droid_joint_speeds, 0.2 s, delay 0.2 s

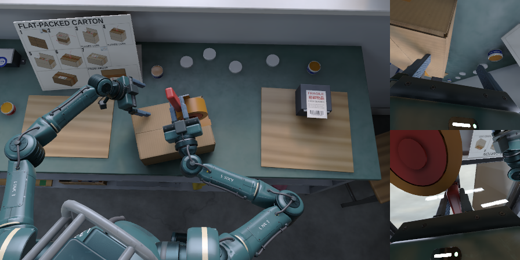R joints 42 50 -65 129 -29 -57 73, 517 -134 318, 97 22 2, -22 96 -17, 22. L joints 75 15 -90 54 107 -53 -49, 604 0 129, 11 -56 -82, 98 21 -1, 110. Torso joints 488. Base. Camera 123 -194 1265, 30 0 -95, 1 -100 0

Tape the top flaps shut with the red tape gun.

[0.15, -0.40, -0.35, -0.11, -0.18, -0.33, -0.64, 1.00, 0.01, 0.00, 0.00, 0.00, 0.00, -0.01, 0.01, 0.00, -0.005, 0.000, 0.000, 0.00]
